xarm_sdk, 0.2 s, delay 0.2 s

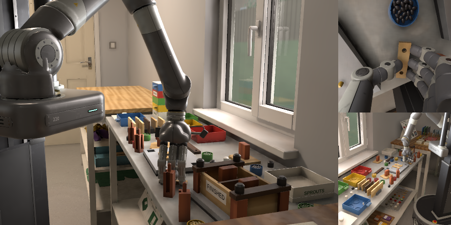R 280 334 781, 6 -16 -98, 33 -93 17, 11, tips 0 4 167, 30 39 179, 0 38 179, -30 38 179. Base. Camera 752 -580 1176, -47 87 -18, 88 47 0
arm.set_servo_cartesian([280.3, 334.0, 780.8, 170.0, -0.1, 19.3])
arm.set_gripper_position(62)
arm.move_thumb(0.0, 4.0, 167.1)
arm.move_index(30.3, 38.7, 179.1)
arm.move_middle(0.0, 38.4, 178.7)
arm.move_ring(-30.3, 38.1, 178.8)
base.move(0.0, 0.0, 0.0)

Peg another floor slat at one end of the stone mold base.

arm.set_servo_cartesian([279.7, 333.5, 778.4, 170.1, 0.0, 19.4])
arm.set_gripper_position(0)
arm.move_thumb(0.0, 3.5, 168.8)
arm.move_index(30.3, 32.7, 178.4)
arm.move_middle(0.0, 31.9, 177.9)
arm.move_ring(-30.3, 32.2, 177.9)
